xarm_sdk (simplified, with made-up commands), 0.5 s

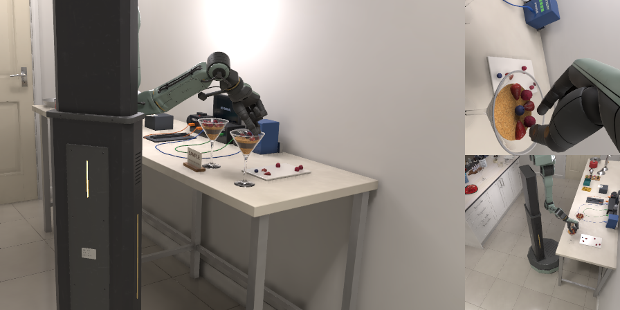R 160 -433 192, -5 -49 -87, 99 -12 1, 8, tips 19 36 148, 21 75 150, 8 52 90, -13 48 80. Base. Camera -1435 -651 478, 96 18 -23, 19 -98 5
arm.set_servo_cartesian([159.8, -433.3, 191.9, 179.1, 29.7, 82.8])
arm.set_gripper_position(58)
arm.move_thumb(19.0, 36.4, 148.3)
arm.move_index(20.9, 74.7, 149.7)
arm.move_middle(8.2, 52.1, 89.7)
arm.move_ring(-13.4, 48.3, 79.7)
base.move(0.0, 0.0, 0.0)

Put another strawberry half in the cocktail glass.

arm.set_servo_cartesian([174.4, -438.2, 221.7, 179.0, 27.5, 77.8])
arm.set_gripper_position(72)
arm.move_thumb(20.0, 35.4, 148.3)
arm.move_index(20.9, 76.7, 149.7)
arm.move_middle(8.2, 52.0, 89.7)
arm.move_ring(-13.4, 48.3, 79.9)
base.move(0.1, 0.0, 0.0)
